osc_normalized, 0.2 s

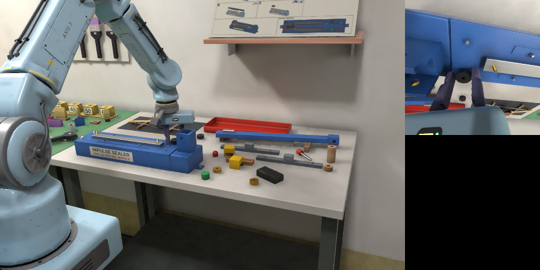R 574 4 66, -1 0 -100, -38 93 0, 32. Base. Camera -286 -529 454, 84 41 -35, 42 -90 -5

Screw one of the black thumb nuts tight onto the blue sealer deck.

[-0.031, -0.027, 0.000, -0.005, -0.002, 0.699, 0.11, 0.000, 0.000, 0.000]
